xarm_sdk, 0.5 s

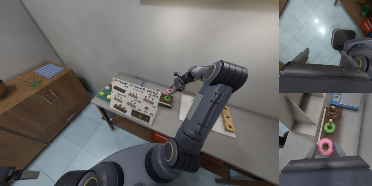R 478 -402 962, 19 46 -87, 92 -38 0, 55. L 141 401 1086, 0 0 -100, 0 -100 0, 110. Base. Camera 46 -21 1530, 63 -17 -75, -26 -96 0
right.set_servo_cartesian([478.2, -401.6, 961.7, -179.9, -30.1, 67.3])
right.set_gripper_position(427)
left.set_servo_cartesian([141.2, 400.8, 1086.1, -179.9, 0.1, 0.0])
left.set_gripper_position(850)
base.move(0.0, 0.0, 0.0)

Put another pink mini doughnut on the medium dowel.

right.set_servo_cartesian([478.2, -402.1, 918.0, -179.9, -30.1, 67.3])
right.set_gripper_position(420)
left.set_servo_cartesian([141.2, 400.9, 1086.1, -179.9, 0.1, 0.0])
base.move(0.0, 0.1, 0.0)
